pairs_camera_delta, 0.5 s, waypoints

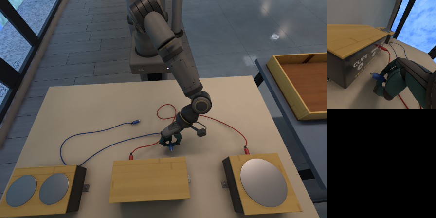R 26 145 580, 4 82 57, -100 6 -1, 3, tips 14 27 90, 15 48 92, 6 38 53. Base. Camera 610, -2 -51 -86

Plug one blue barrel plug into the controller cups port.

position x=+0 y=+3 z=-1 rotation rx=-0.1 ry=+0.2 rz=+0.3 grip=-3 thumb thumb_x=+1 thumb_y=+8 thumb_z=-3 index index_x=+2 index_y=-8 index_z=-4 middle middle_x=+0 middle_y=+0 middle_z=+0
